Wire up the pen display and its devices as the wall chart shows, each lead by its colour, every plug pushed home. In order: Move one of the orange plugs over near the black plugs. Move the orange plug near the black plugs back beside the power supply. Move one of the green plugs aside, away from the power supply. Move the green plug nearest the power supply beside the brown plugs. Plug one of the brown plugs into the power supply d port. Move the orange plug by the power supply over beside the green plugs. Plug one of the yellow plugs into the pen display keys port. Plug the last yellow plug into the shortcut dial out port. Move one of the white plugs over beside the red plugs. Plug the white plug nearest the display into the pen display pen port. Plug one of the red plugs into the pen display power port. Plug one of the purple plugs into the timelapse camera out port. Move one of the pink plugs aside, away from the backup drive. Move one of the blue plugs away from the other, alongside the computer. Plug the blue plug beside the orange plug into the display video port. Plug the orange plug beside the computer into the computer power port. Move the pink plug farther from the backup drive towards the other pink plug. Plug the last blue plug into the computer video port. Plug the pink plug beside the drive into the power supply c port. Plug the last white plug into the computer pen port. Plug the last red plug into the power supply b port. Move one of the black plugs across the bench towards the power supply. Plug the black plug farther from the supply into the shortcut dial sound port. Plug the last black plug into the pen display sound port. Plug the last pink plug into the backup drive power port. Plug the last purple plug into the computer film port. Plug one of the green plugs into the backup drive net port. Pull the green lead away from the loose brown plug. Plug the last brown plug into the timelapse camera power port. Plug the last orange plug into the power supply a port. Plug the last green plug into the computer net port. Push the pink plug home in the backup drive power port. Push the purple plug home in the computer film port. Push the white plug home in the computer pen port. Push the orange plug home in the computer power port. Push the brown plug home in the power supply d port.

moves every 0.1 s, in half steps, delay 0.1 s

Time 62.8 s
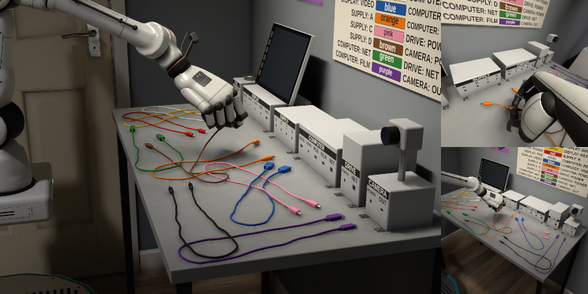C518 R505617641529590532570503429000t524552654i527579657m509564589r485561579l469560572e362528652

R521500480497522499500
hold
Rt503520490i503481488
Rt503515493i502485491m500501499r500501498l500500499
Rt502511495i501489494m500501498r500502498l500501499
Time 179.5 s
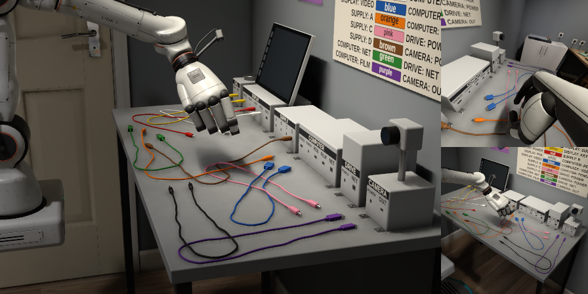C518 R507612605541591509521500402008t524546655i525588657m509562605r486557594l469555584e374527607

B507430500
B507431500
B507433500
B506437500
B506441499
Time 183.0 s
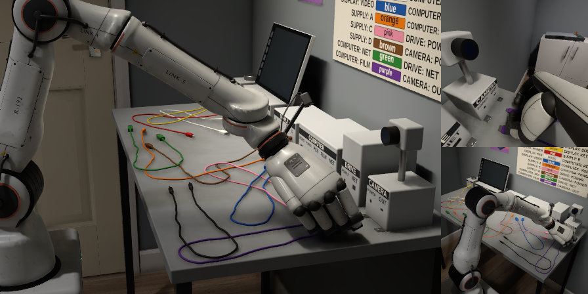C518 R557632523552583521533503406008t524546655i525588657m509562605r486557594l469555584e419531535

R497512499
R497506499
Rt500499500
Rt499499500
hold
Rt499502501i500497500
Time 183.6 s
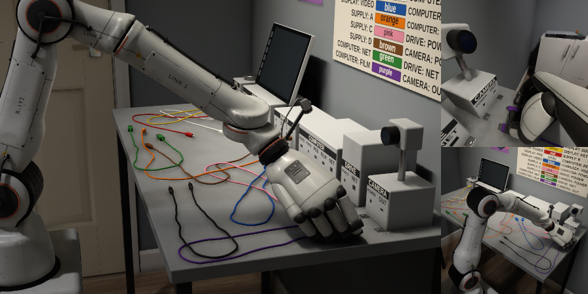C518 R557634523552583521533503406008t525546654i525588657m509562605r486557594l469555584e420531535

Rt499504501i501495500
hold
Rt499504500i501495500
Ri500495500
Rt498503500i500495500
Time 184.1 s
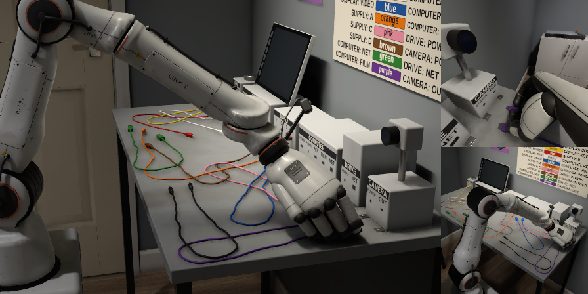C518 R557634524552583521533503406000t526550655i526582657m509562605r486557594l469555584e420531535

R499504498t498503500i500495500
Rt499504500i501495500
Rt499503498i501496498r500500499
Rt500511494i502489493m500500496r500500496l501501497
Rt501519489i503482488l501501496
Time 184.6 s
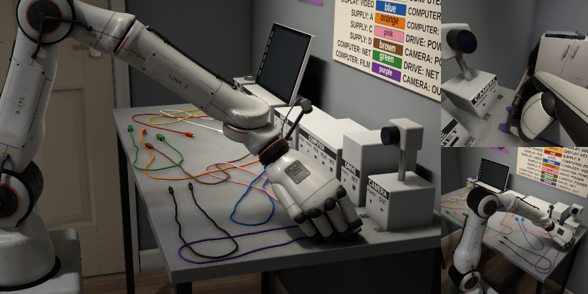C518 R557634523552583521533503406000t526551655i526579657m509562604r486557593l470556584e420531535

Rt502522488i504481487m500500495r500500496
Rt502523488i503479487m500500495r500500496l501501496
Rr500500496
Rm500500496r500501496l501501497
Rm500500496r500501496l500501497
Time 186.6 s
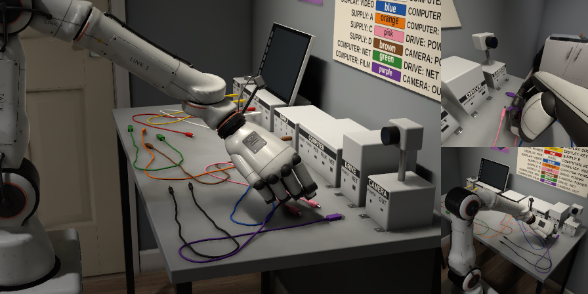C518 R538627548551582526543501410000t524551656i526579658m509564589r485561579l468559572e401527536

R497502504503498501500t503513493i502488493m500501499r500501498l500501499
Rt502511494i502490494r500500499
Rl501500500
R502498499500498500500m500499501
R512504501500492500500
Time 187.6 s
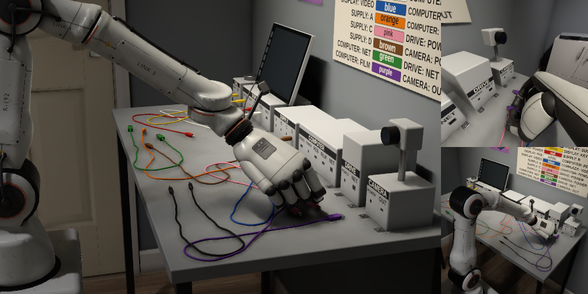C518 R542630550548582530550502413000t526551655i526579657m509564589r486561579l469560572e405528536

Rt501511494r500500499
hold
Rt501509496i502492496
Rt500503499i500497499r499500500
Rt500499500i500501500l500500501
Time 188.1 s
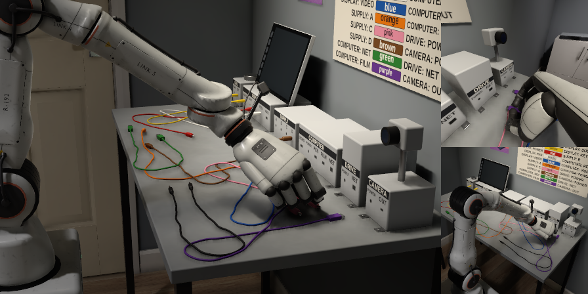C518 R542630550549582530550502413000t526551656i526579657m509564589r486561579l469560572e405528536

Rt500498500l500500501
Rt500497500i500503500l501500500
Rt500496500i499506500m500499503r500499502l501499502
Rt499497499m500499508r501497505l501497504
Rt499499499m500499508r501495506l501497508
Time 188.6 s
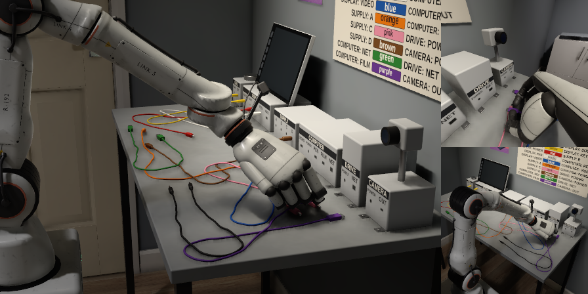C518 R542630550549582530550502413005t526547655i525584657m509563592r485560582l469558574e405528536

Ri500501499m500500509r500498508l501499505
Rt499501500m500501506l501500502
Rm500501505r500500506l501500502
Rm500500503r500500503l500500502
Rm499500503r500500503l500500502
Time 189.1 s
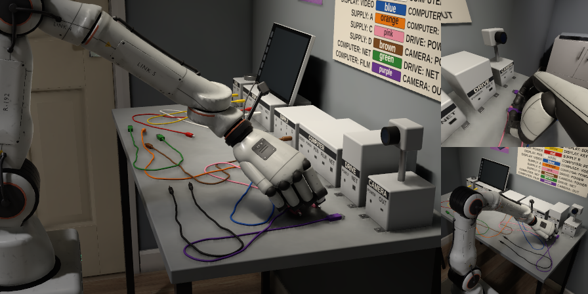C518 R542630550549582530550502413006t525548655i525586656m509563603r486557592l469557581e405528536

Rr500500502l500500502
Rm500499502l501500502
R500500500500502500500
R497508499501508502500l501499501
R496518500500512504500
R496520500499508503500l500499501
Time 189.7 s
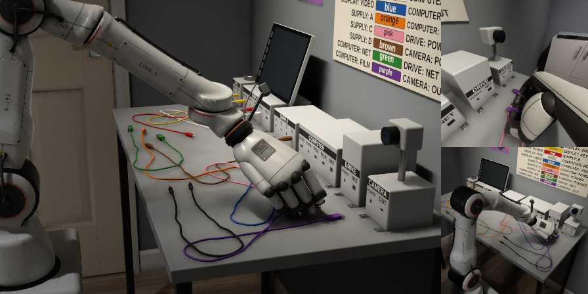C518 R542632550549583527545503411005t525548655i525586656m509561605r486557594l470556584e407528537

R496516500498504501500
hold
hold
hold
R500500500
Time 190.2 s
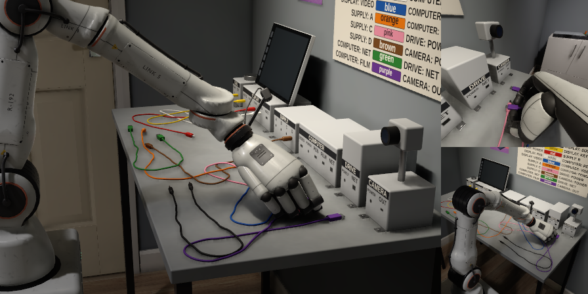C518 R542634550549583526544502410004t525548654i525586656m509561605r486557594l469555584e408528538

hold
hold
Ri500499500
Rt500504500i501495500
hold
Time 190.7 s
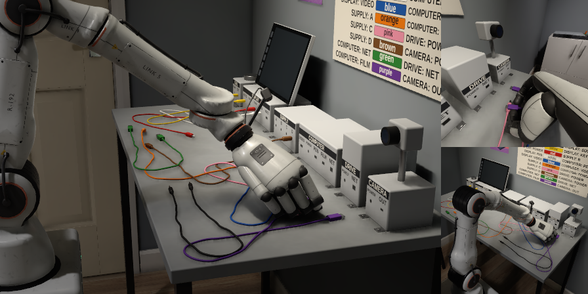C518 R542634550549583526544502410003t525549654i525585657m509561605r486557594l469555584e408528538

Ri501495500
Rt500499500i500499500l501500500
Rt500502499i500497498m500500497r500501497l501501498
Ri500497498m500499495r500500496l501501496
Rr500500496
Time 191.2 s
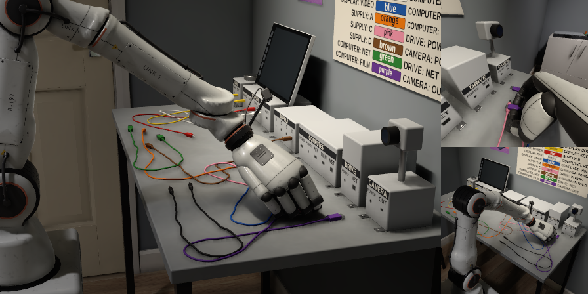C518 R542634550549583526544502410000t525550654i526581656m509561602r486557591l470556582e408528538

Rm500500495r500500496l501501496
Rm500500496r500500496l500501497
Rm500500496r500501496l500501497
Rm500501497r500501497l500501497
hold
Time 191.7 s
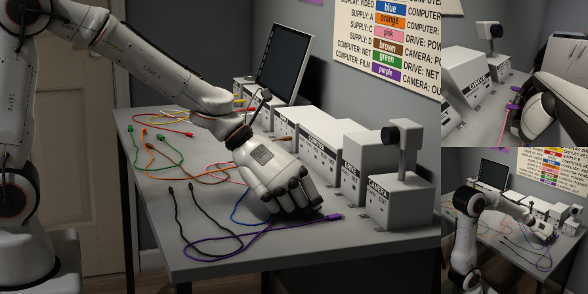C518 R542634550549583526544502410000t525551654i526581656m509561596r486558586l469558577e408528538

R499490498r499502498
R499480498
R499474498
R498476501
R498484501
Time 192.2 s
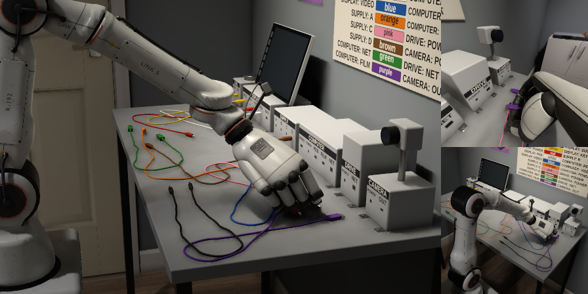C518 R542630550549583526544502410000t524551654i526581656m509562595r485559584l469558576e406528537

hold
hold
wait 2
Rt501505498i501495498l501499501
Rt501511495i502489495
Rt502518491i503483490m500501499l501500500
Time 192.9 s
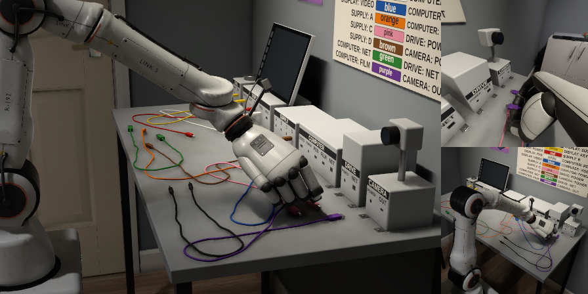C518 R542629550549583526544502410000t525551654i526581656m509562595r485559584l470557576e405528537

Rt503520490i504481489m500501497r500501498l500501498
Rt503520490i504481489m500501497r500501497l500501497
R499498498m500501497r500501497
Rm500501497r500501497l500501498
hold
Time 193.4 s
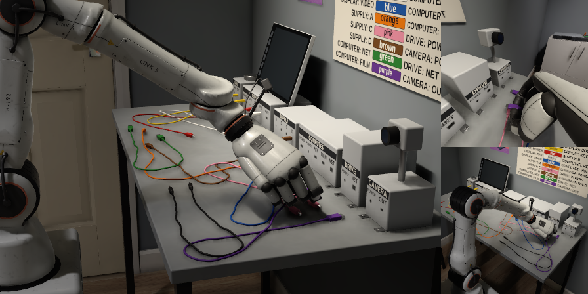C518 R542629550549583526544502410000t525553653i526580656m509564590r486561581l469559573e405528537

R503486485501506502500
R509464459499514503500
R513454436499520503500
R513466427497524504500
R516482423497526504500
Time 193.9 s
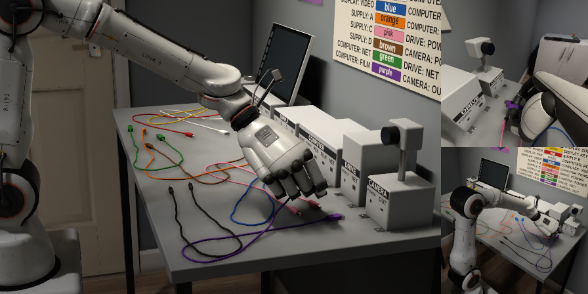C518 R545621537550585519531503405000t525553653i526580656m509564589r486561580l469559572e406528536

R516500425499526503500
R515510435498522501500
R512514446496520502500
R509512461496514502500
R505512472498510501500
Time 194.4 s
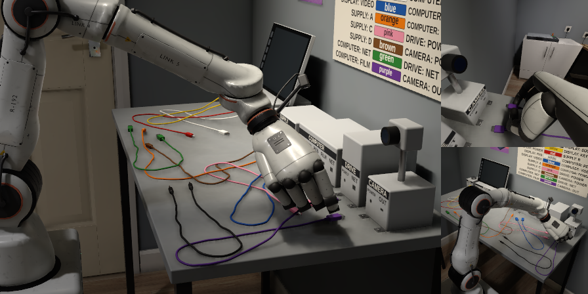C518 R549624521550586508513502401000t525553653i526580656m509564589r486561580l469559572e414530536

R502508483500508500500
R500502491
hold
hold
R498498501
R519502506
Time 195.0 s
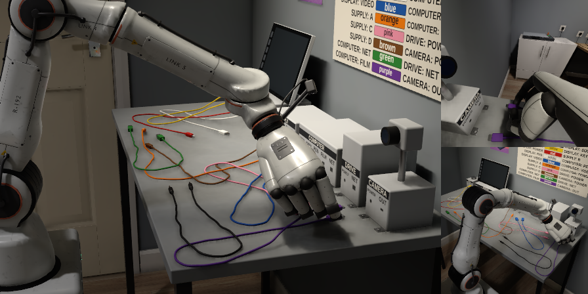C518 R549625518550586507509502400000t525553653i526580656m509564589r486561580l469559572e416530536

R555510514498500501500
R571516518
R560512515
R542506511499498498500
R529502507
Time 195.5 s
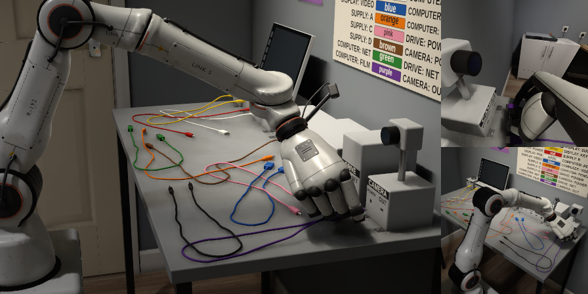C518 R563628522549587506509501400000t525553653i526580656m509564589r486561580l469559572e430536538

R516502505
hold
R500498500
hold
hold
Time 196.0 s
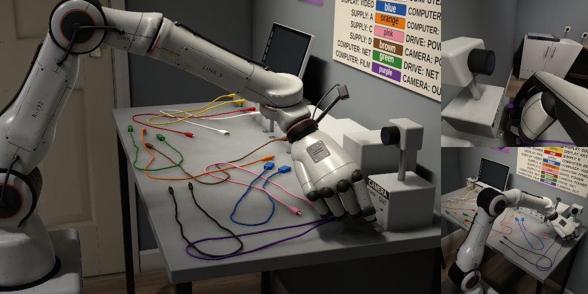C518 R566628523550587506510501400000t525553653i526580656m509564589r486561580l469559572e432536539

hold
R504498500
R510498501
R514498501
R513498502
R508496502
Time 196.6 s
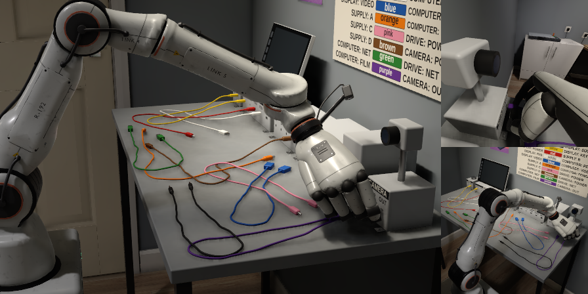C518 R569628523549587506510501400000t524553653i526580656m509564589r486561580l469559572e435538539

hold
Rt504518492
hold
hold
R505498504
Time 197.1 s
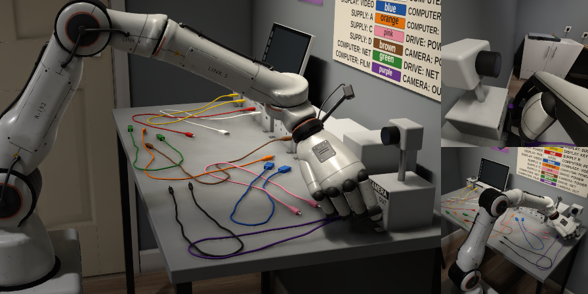C518 R569628523550587506510501400000t524553653i526580656m509564589r486561580l469559572e435538539

R507498505
hold
hold
R507498505
hold
R507498505
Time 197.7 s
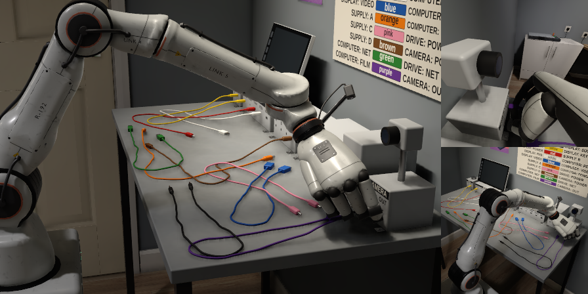C518 R570628523550586506509501400000t523553653i526580656m509564589r486561580l469559572e435538539

R507498505
hold
hold
R508498507
R511500508
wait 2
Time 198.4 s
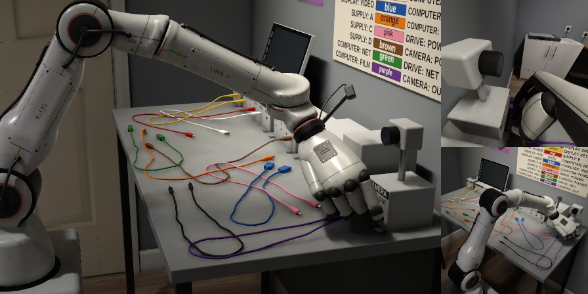C518 R570629524550586506509501400000t523553653i526580656m509564589r486561580l469559572e436538539

hold
hold
hold
R508498502
R511498503
R511498503
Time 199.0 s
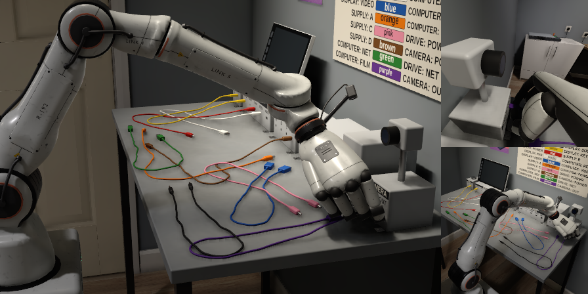C518 R571629524550586506509501400000t522554653i526580656m509564589r486561580l469559572e436539539

hold
R509498504
Rt507518492i504480488
hold
R512498505
hold
R514496504t505518491i503481489
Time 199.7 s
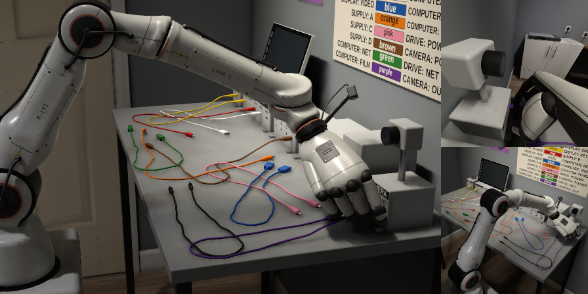C518 R571629524550586506509501400000t522554652i527580656m509564589r486561580l469559572e436539539

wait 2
R512498505
Rt505514495i503485493
R504498503t502505499i501495498
R498498501t500499500i500499500
Rt500498499i499500499
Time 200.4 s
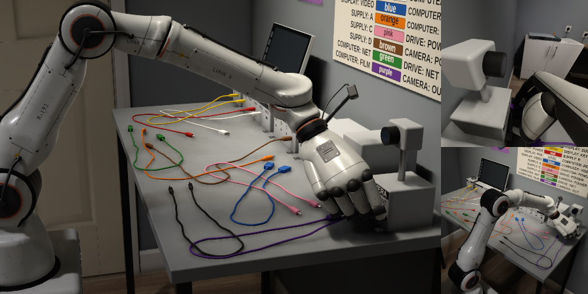C518 R571628524550586506509501400000t521553653i526582656m509564589r486561580l469559572e436539539

Rt500498499i500501499
Rt501498500i500502499
Rt501497501i500502500
R497498499i500502500
Rt500499500
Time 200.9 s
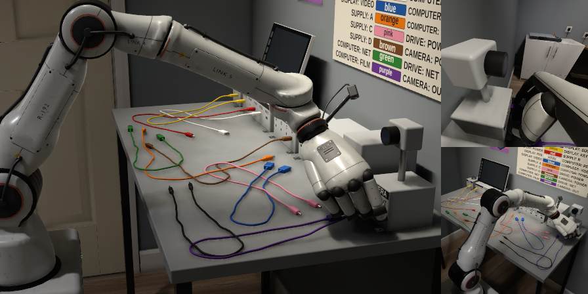C518 R572628524550587506510501400004t521549652i526584656m509564589r486561580l469559572e436539540

Ri500501500m500499502r500499501l500499501
Rt502499501i500501500m500499507r500499502l501497504
Rt502498502m500499508r500497509l502496506
Rt502498502i499501501m499500509r500498506l501498507
Rt502499501m499500508r500499504
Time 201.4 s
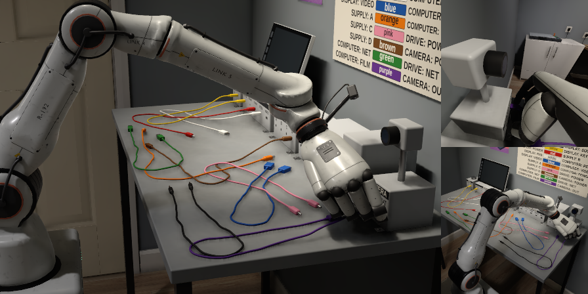C518 R571628524550587506510501400006t523547654i526586656m509563597r486558586l470556577e436539539

Rt501499500m500498506r500500503l500500503
R492488498m500499505l501500502
R469458494498500505500r500500503l501500502
R444436489498502508500r500500503l501500503
R421442488499506510500r500500503
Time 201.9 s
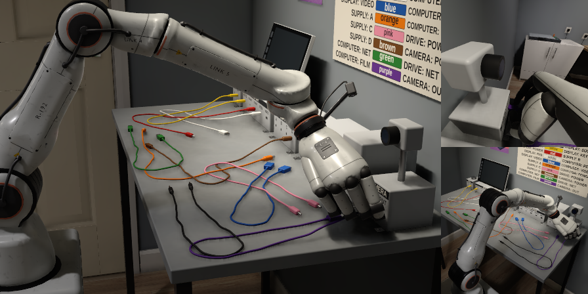C518 R567623523548588505510501400007t524546654i525587657m509561605r486558590l470556582e430535539

R407464491499512510500
R403480502498522508500r500499502
R405488513499530507500
R412496522500534504500
R422498524499536503500
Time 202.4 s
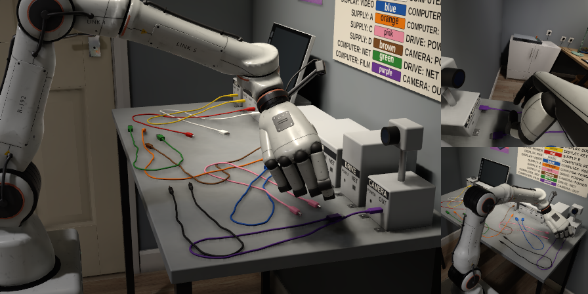C518 R542615523543590496491500400007t524546654i525587657m509561605r486557594l470556584e416530539

R435502526499538503500
R448500530501538502500
R459500533501538502500
R469502535502538504500
R476504536502538504500
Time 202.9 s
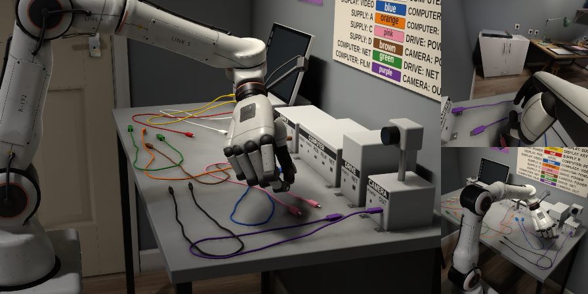C518 R527615530540590482458500409007t524546654i525587657m509561605r486557594l470556584e419531543

R479504536501538502500
R484504538501536502500
R496508539501536502500
R509514543500536500500
R522518545500536500500
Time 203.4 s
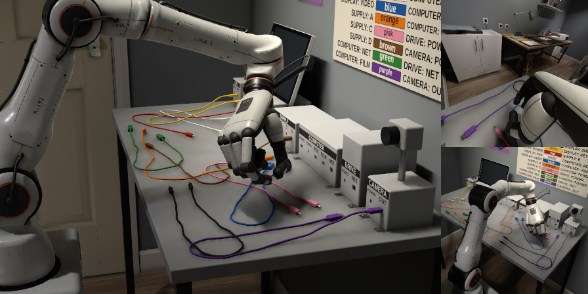C518 R523616540530591470430500429007t524546654i525587657m509561605r486557594l470556584e433538550

R529522546500536500500
R533522544500534500500
R529520537500530500500
R521516527502522499500
R512508514
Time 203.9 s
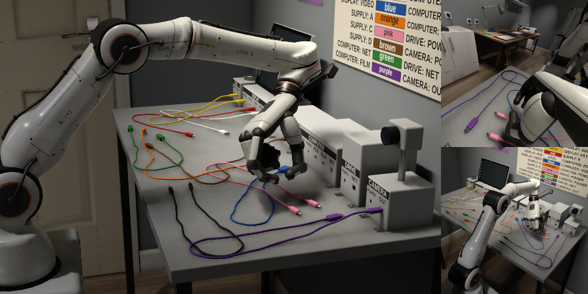C518 R530621551519590462411499454007t524546654i525587657m509561605r486557594l470556584e451553557

hold
hold
hold
R506520478504504498500
R513540457505508497500
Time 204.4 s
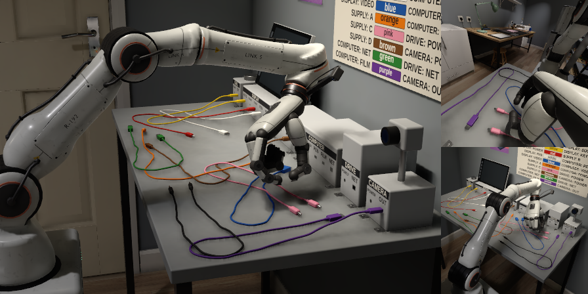C518 R531622552519591462410500456007t524546654i525587657m509561605r486557594l470556584e452554556

R513542457504506498500
R507534471503504496500
R503528485
R501522493
R499518498
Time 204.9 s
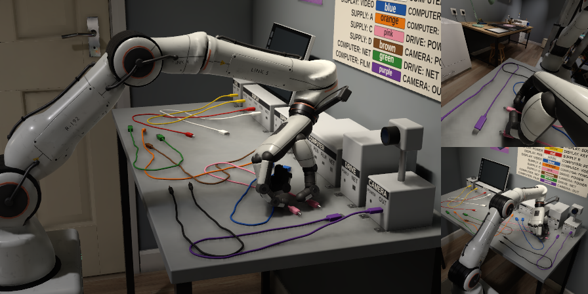C518 R534633544519591463408503461007t524546654i525587657m509561605r486557594l470556584e455556554

R497512499
R497508499t500500501
hold
hold
Rt499499501
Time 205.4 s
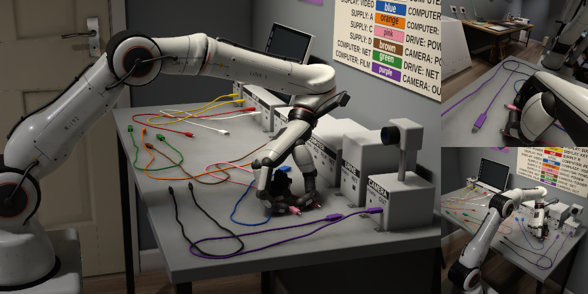C518 R534634544520591464408505460006t525547654i525587657m509561605r486557594l470556584e454555553

Rt499502501i500497500
Rt499504501i501494500
Rt499505500
Rt499504500i501494500
Rt499504499i501494499
Ri500494499
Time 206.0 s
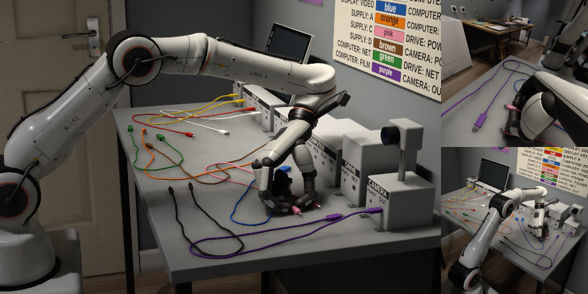C518 R534634544520591464408505460000t525550655i526580657m509561605r486557594l470556584e454555553

Rt499503498i500496498r500500499
Rt500511494i502490494m500500496r500501497l500500497
Rt502519490i504483489m500499495r500500496l501500496
Rt502521489i504482488r500500496
Rt501522489i504480488m500500495r500500496l501501496
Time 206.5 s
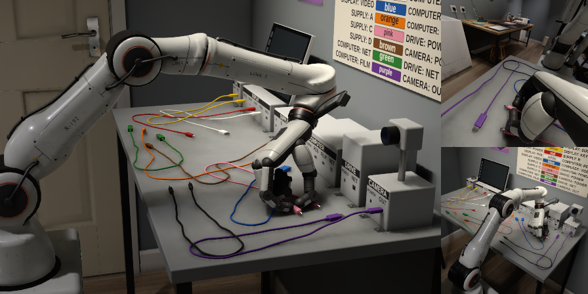C518 R534634544520591464408505460000t526551654i526578656m509561601r486557590l470556581e454555553

Rm500500495r500500496
Rr500501496l501501497
Rm500500496r500501496l500501497
Rt502521489m500500496r500501496l500501497
R495502498
